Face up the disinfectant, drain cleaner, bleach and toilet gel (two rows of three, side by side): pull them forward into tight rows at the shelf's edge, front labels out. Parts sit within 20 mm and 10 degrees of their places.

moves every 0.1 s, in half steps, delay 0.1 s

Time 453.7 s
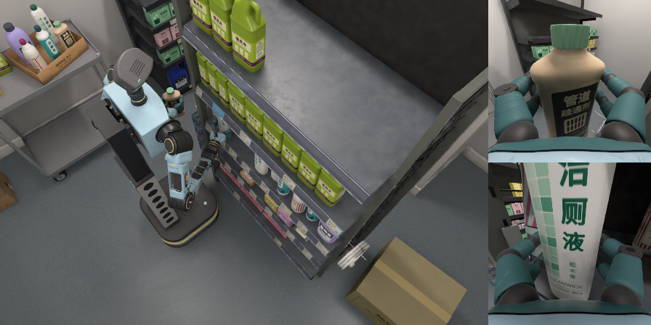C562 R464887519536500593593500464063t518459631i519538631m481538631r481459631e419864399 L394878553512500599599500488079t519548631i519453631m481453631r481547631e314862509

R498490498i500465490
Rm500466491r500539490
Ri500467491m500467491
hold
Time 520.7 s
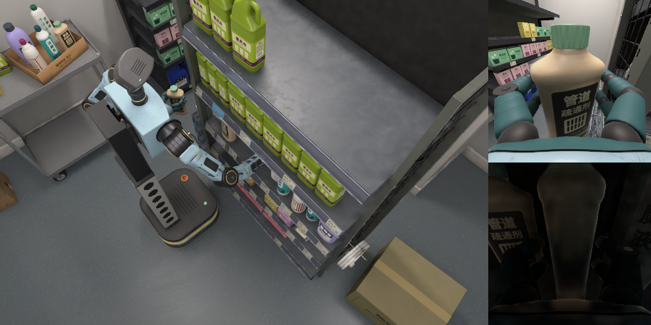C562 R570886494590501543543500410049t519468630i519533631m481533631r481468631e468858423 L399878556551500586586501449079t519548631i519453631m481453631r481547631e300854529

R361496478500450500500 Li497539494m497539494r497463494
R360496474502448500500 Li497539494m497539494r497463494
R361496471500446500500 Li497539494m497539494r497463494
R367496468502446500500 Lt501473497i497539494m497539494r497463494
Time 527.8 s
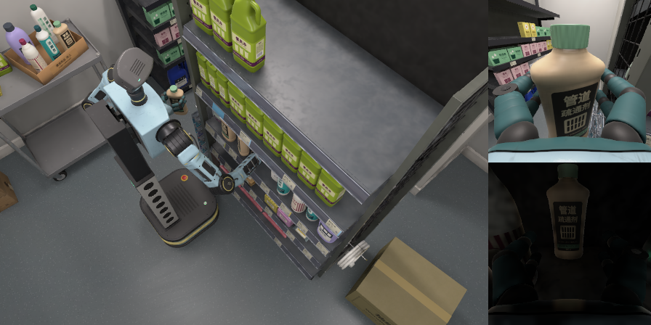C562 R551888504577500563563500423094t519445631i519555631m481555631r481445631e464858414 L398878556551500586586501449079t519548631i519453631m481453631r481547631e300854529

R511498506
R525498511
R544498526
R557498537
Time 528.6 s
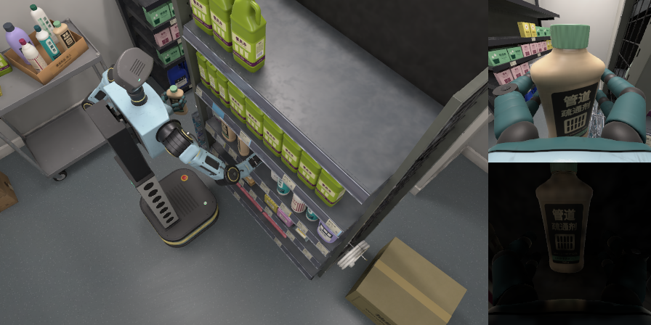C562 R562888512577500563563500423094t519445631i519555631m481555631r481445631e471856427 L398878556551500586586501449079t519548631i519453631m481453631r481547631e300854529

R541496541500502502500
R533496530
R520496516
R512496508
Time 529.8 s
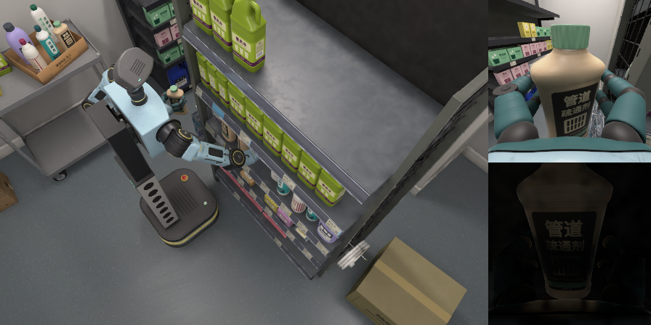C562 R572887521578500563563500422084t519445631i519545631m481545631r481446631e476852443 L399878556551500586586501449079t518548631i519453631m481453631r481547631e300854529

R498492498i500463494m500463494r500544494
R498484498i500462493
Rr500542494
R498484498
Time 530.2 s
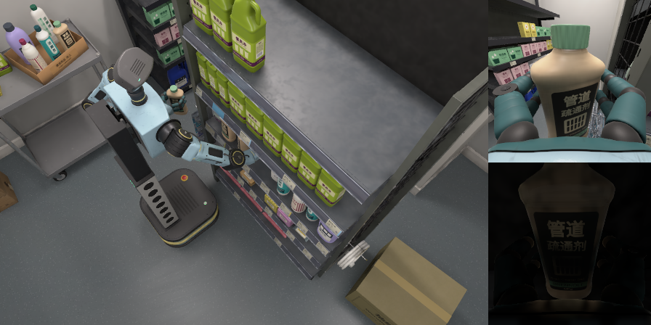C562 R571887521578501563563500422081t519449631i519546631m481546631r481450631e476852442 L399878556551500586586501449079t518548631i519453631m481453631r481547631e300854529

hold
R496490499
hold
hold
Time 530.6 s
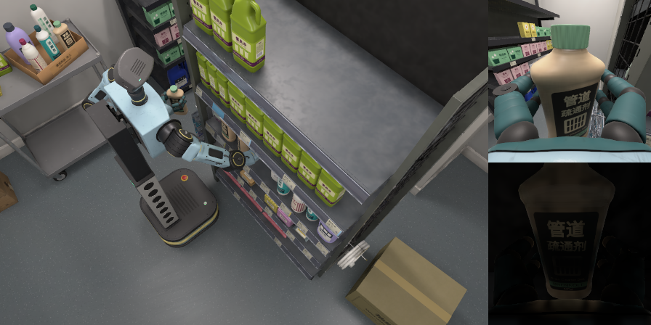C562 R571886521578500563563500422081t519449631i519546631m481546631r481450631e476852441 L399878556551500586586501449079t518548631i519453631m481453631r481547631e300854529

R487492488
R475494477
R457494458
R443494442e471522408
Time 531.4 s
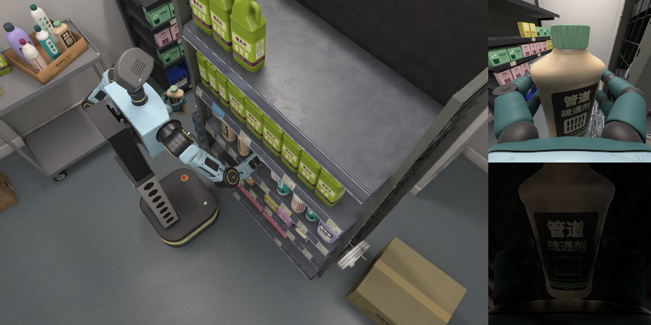C562 R559886507578501562562501422080t519449631i519546631m481546631r481450631e469857422 L399878556551500586586501449079t518548631i519453631m481453631r481547631e300854529

R425494432e466482413
R437494444
R450496455
R462496465
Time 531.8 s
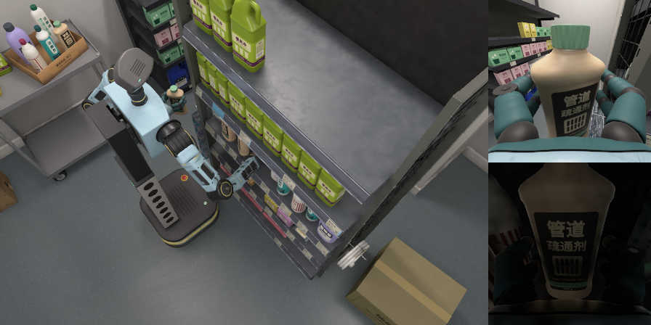C562 R547886496578501563563500422080t519449631i519546631m481546631r481450631e462855406 L399878556551500586586501449079t518548631i519453631m481453631r481547631e300854529

R475504479
R485512489t500519500i500471497m500471497r500532498
R493512495t500506501i500490500m500490500r500511501
Rt500499500i500501500m500501500r500499500
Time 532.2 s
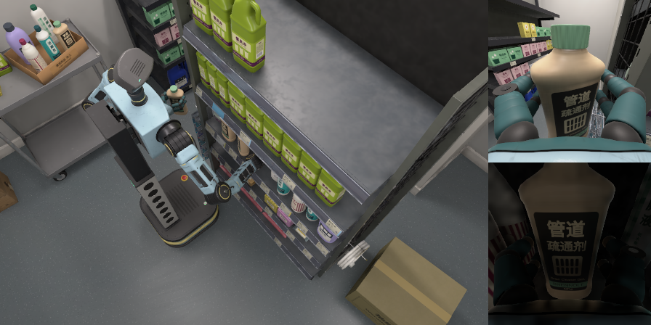C562 R544887492578500563563500422081t519449631i519546631m481546631r481449631e461853402 L399878556551500586586501449079t518548631i519453631m481453631r481547631e300854529

Rt500497500i500503500m500503500r500497500
R496500501t500495500i500504500m500504500r500495500
Rt500493500i500510500m500510500r500494500
Rt500496500i500510500m500510500r500496500
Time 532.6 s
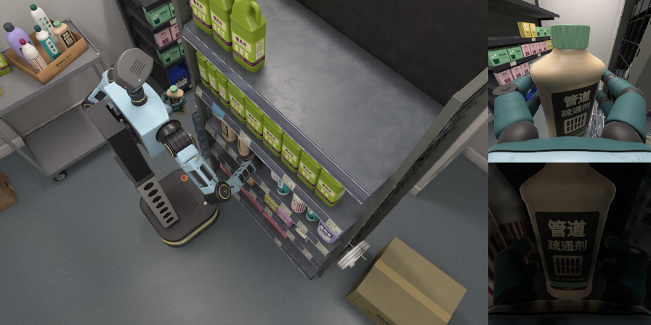C562 R543887492578500563563500422089t519445631i519550631m481550631r481446631e461853402 L398878556551500586586501449079t518548631i519453631m481453631r481547631e300854529

Rt500499500i500506500m500506500
Rt500502500
Ri500499500m500499500
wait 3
R485498489
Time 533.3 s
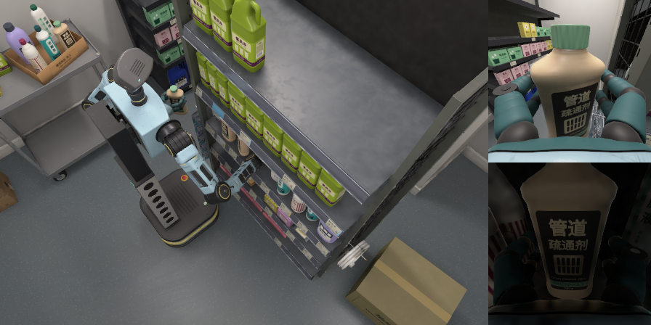C562 R543888493578500563563500422097t519444631i519557631m481557631r481443631e461854402 L398878556551500586586501449079t518548631i519453631m481453631r481547631e300854529

R469498478
R445498460
R423498444
R404498432
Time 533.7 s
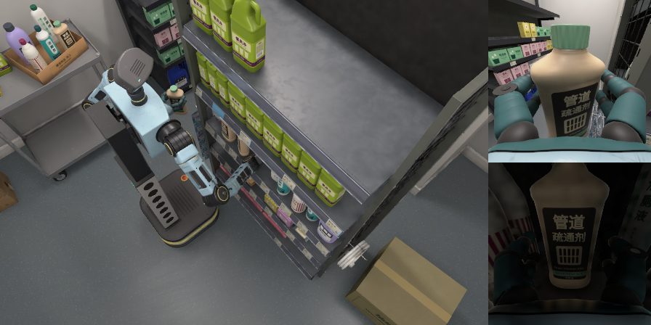C562 R538888489578501563563500422097t519444631i519557631m481557631r481443631e459852399 L398878556551500586586501449079t518548631i519453631m481453631r481547631e300854529

R392498422e479434429
R385498418e484424434
R382498414e492418442
R378498415e497420454
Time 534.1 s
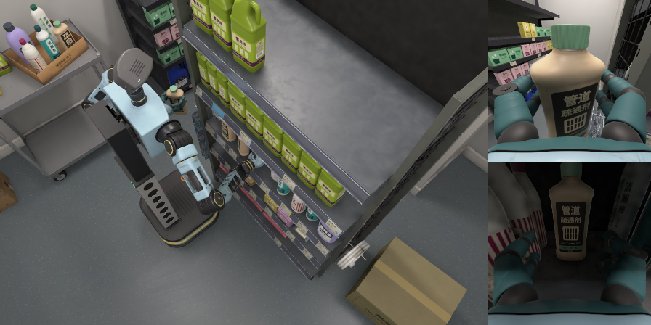C562 R521888476578501563563500422097t519444631i519557631m481557631r481443631e455842387 L398878556551500586586501449079t518548631i519453631m481453631r481547631e300854529

R377498419e499430465
R373498436e490452473
R369498458502502498500e476480481
R367498497502504498500e450520486
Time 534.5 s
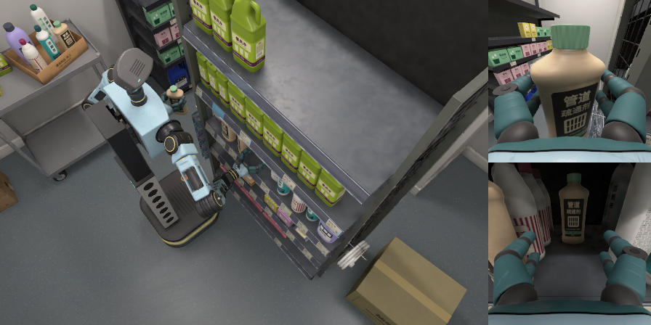C562 R502888464578501563563500422097t519444631i519557631m481557631r481443631e455830380 L398878556551500586586501449079t518548631i519453631m481453631r481547631e300854529

R372498535502506498500t500499500i500501500m500501500
R380500570502506500500
R388498592502506500500
R393498606502504500500
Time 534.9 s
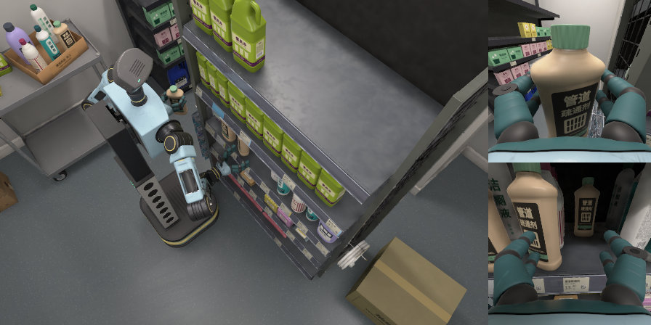C562 R482888469580500560560500420099t519443631i519558631m481557631r481443631e445835378 L398878556551500586586501449079t518548631i519453631m481453631r481547631e300854529

R396496611502504500500t500499500
R394496610
R392496602502502500500
R393496585500502500500
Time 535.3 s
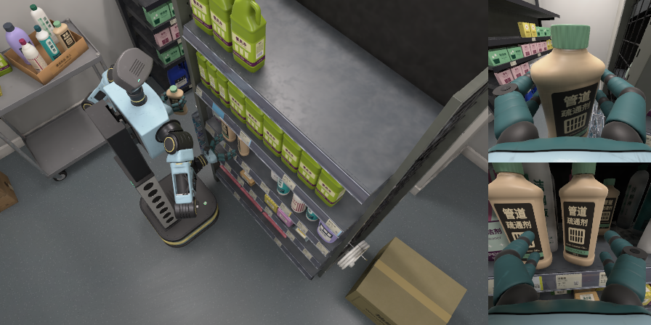C562 R465888486582500557557500418100t519442631i519558631m481558631r481443631e428851385 L398878556551500586586501449079t518548631i519453631m481453631r481547631e300854529

R400498568
R416498546500500500500e453528538
R433498530
R457498517
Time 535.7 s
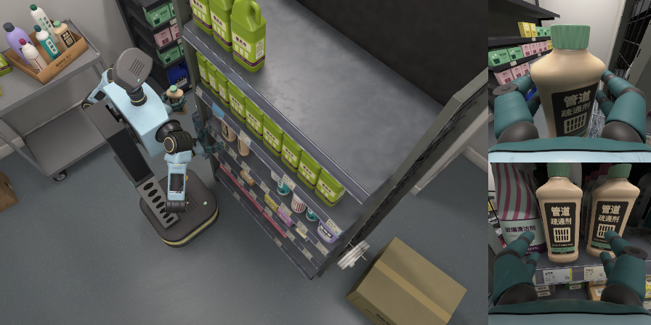C562 R450888496583500556556500417100t519442631i519558631m481558631r481443631e415859394 L398878556551500586586501449079t518548631i519453631m481453631r481547631e300854529

hold
hold
hold
hold
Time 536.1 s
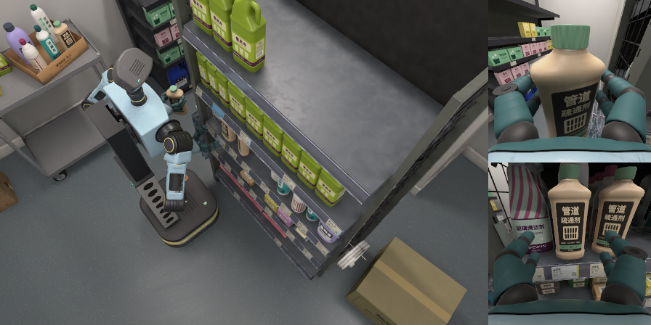C562 R446887497583500556556500417100t519442631i519558631m481558631r481443631e413861396 L398878556551500586586501449079t518548631i519453631m481453631r481547631e300854529

hold
hold
hold
R502502500
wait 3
R521500512
R543500528
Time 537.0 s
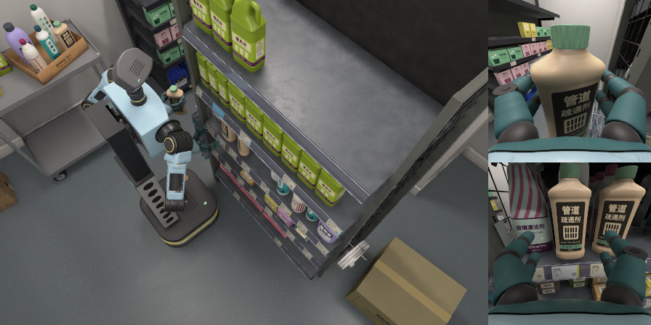C562 R446888497583500556556500417100t519442631i519558631m481558631r481443631e413861396 L398878556551500586586501449079t518548631i519453631m481453631r481547631e300854529

R569500545
R583500556
R585498556500500500500
R578498551
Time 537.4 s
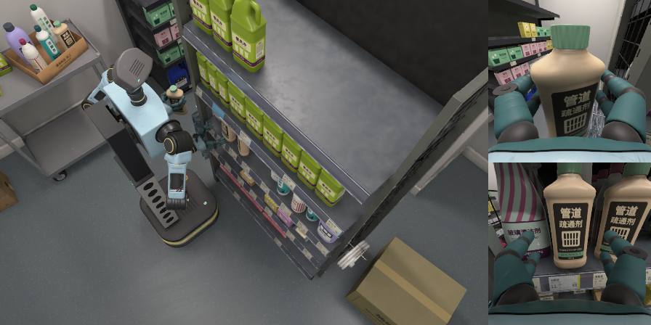C562 R455888503583500556556500417100t519442631i519558631m481558631r481443631e415864400 L398878556551500586586501449079t518548631i519453631m481453631r481547631e300854529

R563498540
R549500531
R530500518
hold
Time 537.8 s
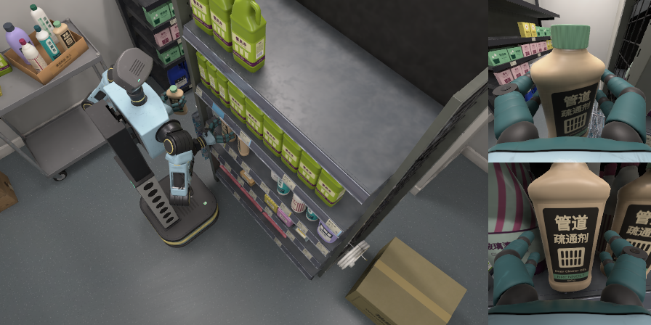C562 R466888511583499556556500417100t519442631i519558631m481558631r481443631e418868406 L398878556551500586586501449079t518548631i519453631m481453631r481547631e300854529

hold
R502498500t500506500i500494500m500495500r500506500
Rt500512500i500488500m500489500r500512500
Rm500489500
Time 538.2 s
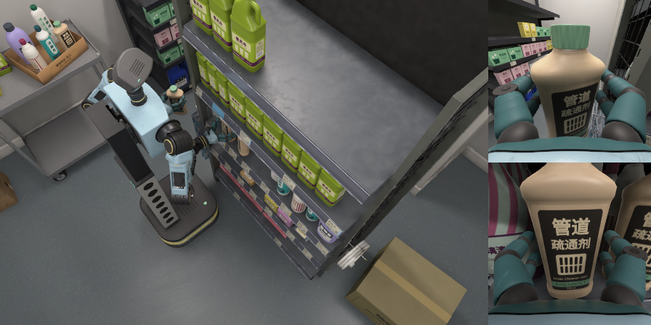C562 R468888512583500556556500417098t519443631i519557631m481557631r481443631e418868407 L398878556551500586586501449079t518548631i519453631m481453631r481547631e300854529

Rt500511500i500489500m500489500r500511500
Rt500501500i500499500m500499500r500501500
R500500498t500509501i500484501m500485501r500515501
Rt500519499i500468498m500470498r500531498
Rt500527498i500458494m500459495r500541494
hold
R500492498
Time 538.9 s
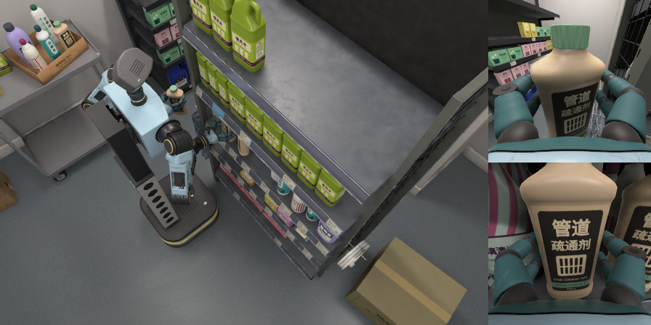C562 R468888512583500556556500417080t519453631i519549631m481549631r481452631e418868407 L398878556551500586586501449079t518548631i519453631m481453631r481547631e300854529

R500486498
R500484498
hold
hold
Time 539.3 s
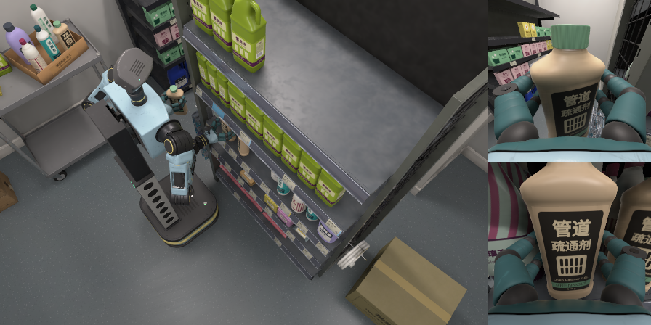C562 R468886512583500556556500417080t519453631i519549631m481549631r481453631e418868407 L398878556551500586586501449079t518548631i519453631m481453631r481547631e300854529

hold
R500496498
hold
R498496490
R497496474
R493496448
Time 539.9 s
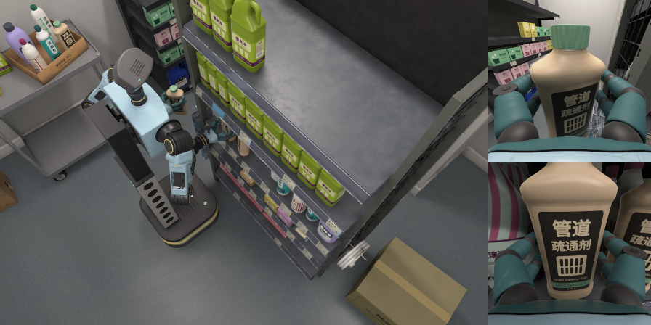C562 R468886512583500556556500417080t519453631i519549631m481549631r481453631e418868406 L398878556551500586586501449079t518548631i519453631m481453631r481547631e300854529

R492498422
R497500396e530444416
R505498376e544426407
R520498367
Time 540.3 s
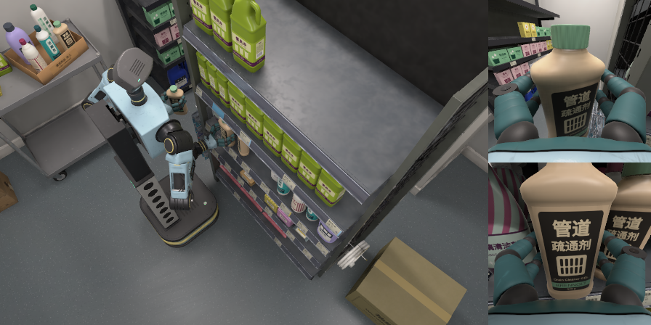C562 R467886501583500556556500417080t519453631i519549631m481549631r481453631e420863397 L398878556551500586586501449079t518548631i519453631m481453631r481547631e300854529

R537496364
R559496371
R578496382500500498500
R598496400
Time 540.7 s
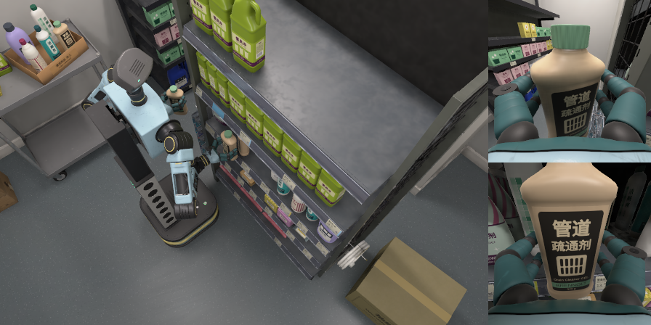C562 R472886480582500557557500418080t519453631i519549631m481549631r481453631e430848382 L398878556551500586586501449079t518548631i519453631m481453631r481547631e300854529

R615496423 Li499538495m499538495r499463494
R630496455
R638494486e564478511
R640494514
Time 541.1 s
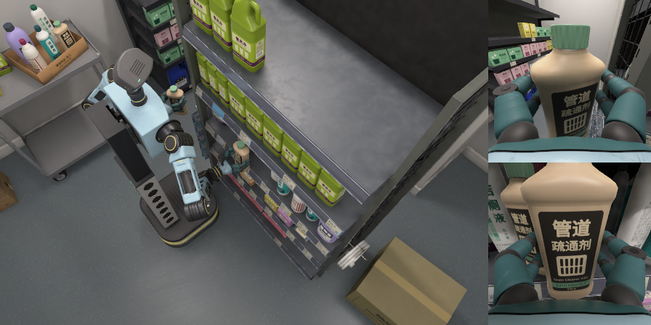C562 R489886466582500558558500418080t519453631i519549631m481549631r481453631e443835378 L398878556551500586586501449079t518548631i519453631m481453631r481547631e300854529

R640494536
R633494552
R623494560500504500500 Li499538495m499538495r499463495
R607492562 Li499538495m499538495r499463495
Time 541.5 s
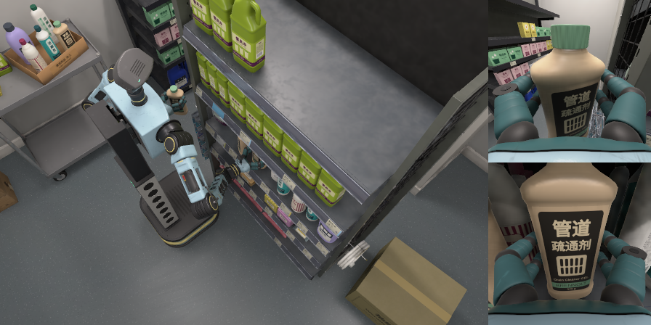C562 R511886470582499557557500418080t519453631i519549631m481549631r481453631e450838382 L399878556551500586586501449079t518548631i519453631m481453631r481547631e300854529

R589494557 Li499538495m499538495r499463494
R571494547 Li499538495m499538495r499463494
R554494536 Li499538495m499538495r499463494
R536498525 Li499538495m499538495r499463494
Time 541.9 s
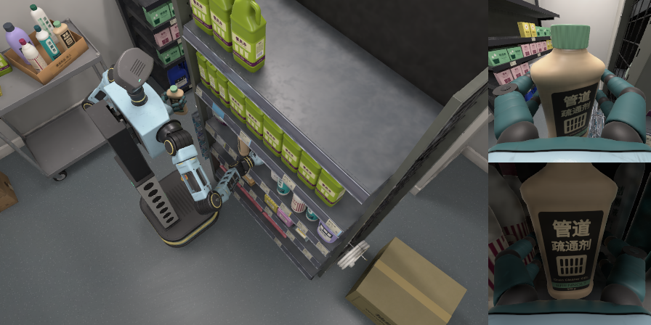C562 R527886480583499556556500417080t518453631i519549631m481549631r481453631e452848389 L399878556551500586586501449079t518548631i519453631m481453631r481547631e300854529

R519506514 Li499538495m499538495r499463494
R507512507t500513500i500479500m500479500r500520500 Li499538495m499538495r499463494
Rt500499500i500499500m500499500r500499500 Li499538495m499538495r499463494
R498504500500502500500t500498500i500502500m500502500r500498500 Li499538495m499538495r499463494
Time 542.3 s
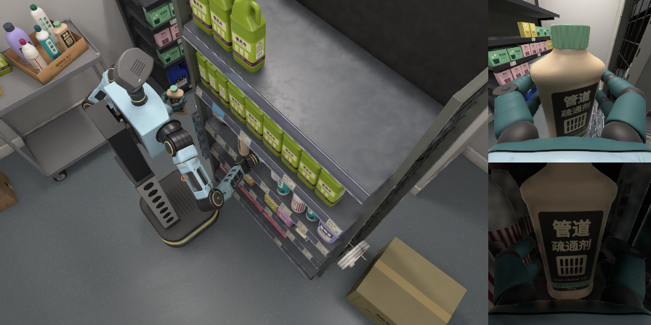C562 R532887483583500556556500417081t518452631i519549631m481549631r481453631e453851393 L399878556551500586586501449079t518548631i519453631m481453631r481547631e300854529

Rt500496500i500504500m500504500r500496500 Li499538495m499538495r499463494
Rt500492500i500508500m500508500r500492500 Li499538495m499538495r499463494
Rt500491500i500508500m500509500 Li499538495m499538495r499463494
Rt500495500i500504500m500504500r500495500 Lt501472498i499538495m499538495r499463494
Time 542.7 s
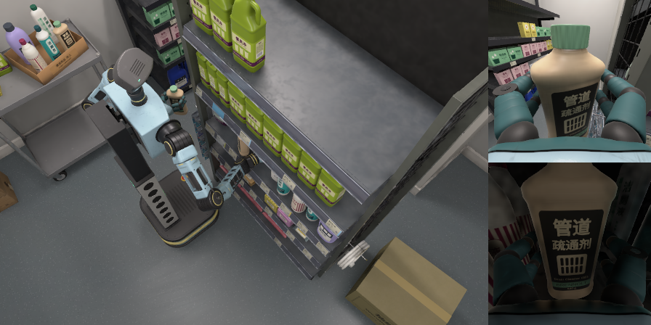C562 R532888483583500555555500417090t518448631i519554631m481554631r481448631e453852394 L398878556551500586586501449079t518548631i519453631m481453631r481547631e300854529

Ri500501500 Li499538495m499538495r499463494
Rt500501500i500498500m500498500 Li499538495m499538495r499463494
Li499539495m499538495r499463494
Ri500499500 Li499539495m499538495r499463494
Li499539495m499538495r499463494
Li499538494m499538495r499463494
Li499538494m499538495r499463494
Li499538495m499538495r499463494
Li499538495m499538495r499463494
Lt500472498i499538495m499538495r499463494
R498496498 Li499539495m499538495r499463494
Li499539495m499538495r499463494
Li499538495m499538495r499463494
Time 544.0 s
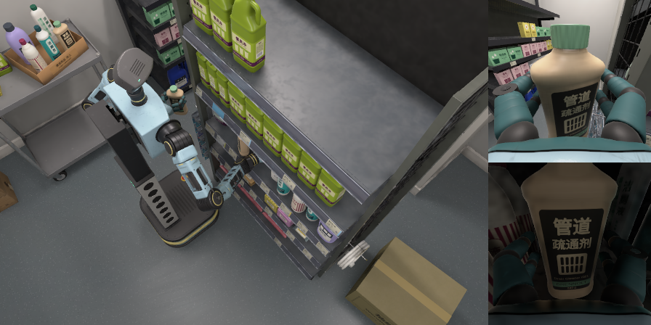C562 R532888483583500555555500417098t518443631i519557631m481557631r481443631e453852394 L398878556551500586586501449079t519548631i519453631m481453631r481547631e300854529

R498498500
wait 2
R486498491
R472498481500502500500e496484480
R450498467500504500500
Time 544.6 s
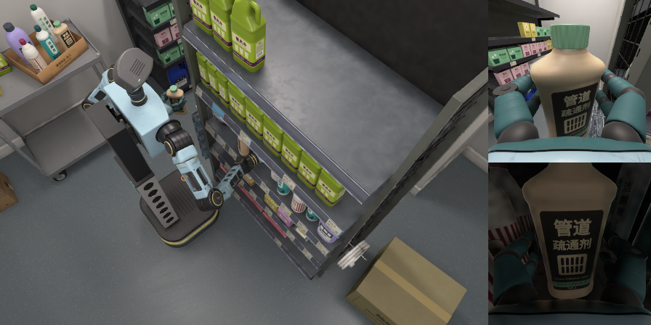C562 R531887483583500555555500417098t518443631i519557631m481557631r481443631e453851393 L398878556551500586586501449079t519548631i519453631m481453631r481547631e300854529

R434498456500508500500
R415498442500510500500
R402500432500512500500
R393500426500514498500
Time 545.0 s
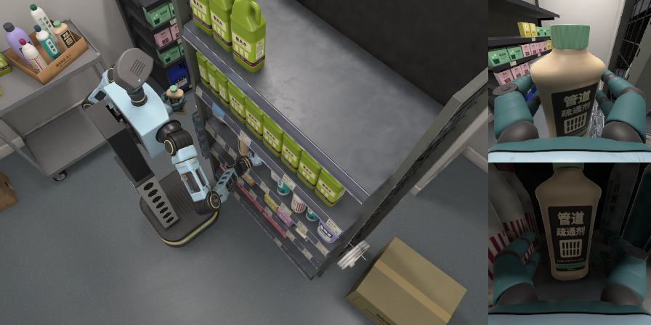C562 R522888476585500553553500415098t518443631i519557631m481557631r481443631e450847388 L398878556551500586586501449079t519548631i519453631m481453631r481547631e300854529

R387498427502516498500e461460459
R382498434502518498500
R378498445502520498500m500501500
R374500473502522498500
